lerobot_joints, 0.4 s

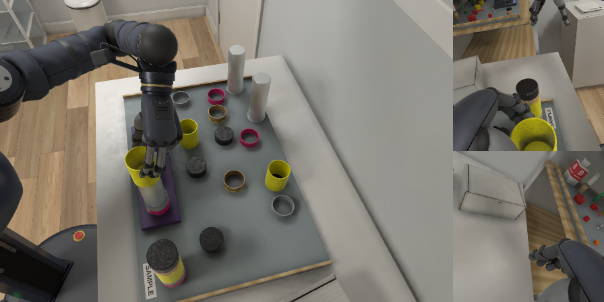R joints 90 57 -68 130 69 -95 68, 465 -197 253, 0 0 -100, 100 0 0, 96, tips 15 -12 123, 21 106 124, 4 106 125, -13 107 122, -28 104 102. L joints 51 68 -28 122 115 -80 11, 375 194 256, -35 -29 -89, -65 76 0, 53, tips 15 -13 124, 24 -81 125, 6 -81 125, -10 -43 56, -22 -42 51. Torso joints 625. Base. Camera 604 -95 772, -11 56 -83, 98 22 2
{"right_j1.pos": 90.1, "right_j2.pos": 57.0, "right_j3.pos": -67.7, "right_j4.pos": 129.8, "right_j5.pos": 69.2, "right_j6.pos": -94.9, "right_j7.pos": 68.0, "right_grip.pos": 100, "right_thumb_x.pos": 14.9, "right_thumb_y.pos": -12.0, "right_thumb_z.pos": 123.1, "right_index_x.pos": 21.1, "right_index_y.pos": 105.6, "right_index_z.pos": 124.2, "right_middle_x.pos": 3.9, "right_middle_y.pos": 106.3, "right_middle_z.pos": 125.3, "right_ring_x.pos": -12.5, "right_ring_y.pos": 106.7, "right_ring_z.pos": 121.6, "right_little_x.pos": -28.2, "right_little_y.pos": 104.3, "right_little_z.pos": 102.2, "left_j1.pos": 51.4, "left_j2.pos": 67.8, "left_j3.pos": -28.4, "left_j4.pos": 122.3, "left_j5.pos": 114.6, "left_j6.pos": -79.6, "left_j7.pos": 10.6, "left_grip.pos": 55, "left_thumb_x.pos": 15.3, "left_thumb_y.pos": -12.8, "left_thumb_z.pos": 124.3, "left_index_x.pos": 23.6, "left_index_y.pos": -81.2, "left_index_z.pos": 125.1, "left_middle_x.pos": 6.1, "left_middle_y.pos": -80.9, "left_middle_z.pos": 125.2, "left_ring_x.pos": -10.1, "left_ring_y.pos": -43.0, "left_ring_z.pos": 56.0, "left_little_x.pos": -21.9, "left_little_y.pos": -41.6, "left_little_z.pos": 51.4, "t1.pos": 624.5, "forward.pos": 0.0, "left.pos": 0.0, "turn_left.pos": 0.0}

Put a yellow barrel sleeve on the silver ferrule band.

{"right_j1.pos": 90.0, "right_j2.pos": 57.1, "right_j3.pos": -67.7, "right_j4.pos": 129.8, "right_j5.pos": 69.1, "right_j6.pos": -94.8, "right_j7.pos": 68.0, "right_grip.pos": 100, "right_thumb_x.pos": 14.9, "right_thumb_y.pos": -12.0, "right_thumb_z.pos": 123.1, "right_index_x.pos": 21.1, "right_index_y.pos": 105.6, "right_index_z.pos": 124.3, "right_middle_x.pos": 3.9, "right_middle_y.pos": 106.3, "right_middle_z.pos": 125.3, "right_ring_x.pos": -12.6, "right_ring_y.pos": 106.7, "right_ring_z.pos": 121.6, "right_little_x.pos": -28.2, "right_little_y.pos": 104.3, "right_little_z.pos": 102.2, "left_j1.pos": 39.5, "left_j2.pos": 71.4, "left_j3.pos": -31.7, "left_j4.pos": 124.2, "left_j5.pos": 109.8, "left_j6.pos": -69.2, "left_j7.pos": 2.3, "left_grip.pos": 40, "left_thumb_x.pos": 16.5, "left_thumb_y.pos": -26.7, "left_thumb_z.pos": 122.5, "left_index_x.pos": 22.9, "left_index_y.pos": -73.8, "left_index_z.pos": 124.4, "left_middle_x.pos": 6.1, "left_middle_y.pos": -74.7, "left_middle_z.pos": 124.3, "left_ring_x.pos": -10.2, "left_ring_y.pos": -43.3, "left_ring_z.pos": 55.7, "left_little_x.pos": -21.4, "left_little_y.pos": -41.2, "left_little_z.pos": 51.8, "t1.pos": 625.1, "forward.pos": -0.1, "left.pos": 0.0, "turn_left.pos": 0.0}
